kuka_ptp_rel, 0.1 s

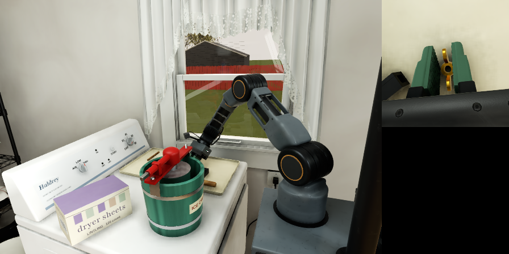R joints 39 44 94 54 62 48, 534 -199 29, 38 60 -71, 84 -54 0, 17. Torso joints 548. Base. Camera 138 698 525, 38 -87 -31, -92 -39 -4

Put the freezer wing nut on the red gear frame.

PTP_REL {A1 0.00, A2 -0.32, A3 0.14, A4 -0.08, A5 0.10, A6 0.16}
GRIP(0.0)
